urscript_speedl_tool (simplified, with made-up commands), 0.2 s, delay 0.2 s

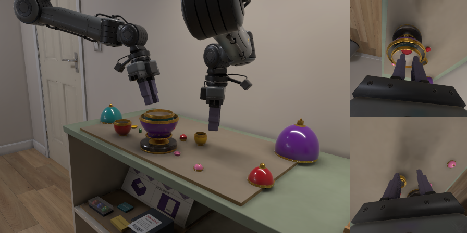R 127 238 808, 0 100 0, -24 0 -97, 41. L -71 175 852, 28 94 -17, 59 -3 81, 19. Base. Camera 335, 1 26 97, 100 -2 0

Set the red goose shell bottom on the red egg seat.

right: speedl(in_tool([0.000, 0.000, 0.000, 0.00, 0.00, 0.00]), a=5)
right: rq_move(144)
left: speedl(in_tool([0.145, -0.012, 0.016, 0.15, 0.28, 0.58]), a=5)
left: rq_move(203)
set_base([0.000, 0.000, 0.00])
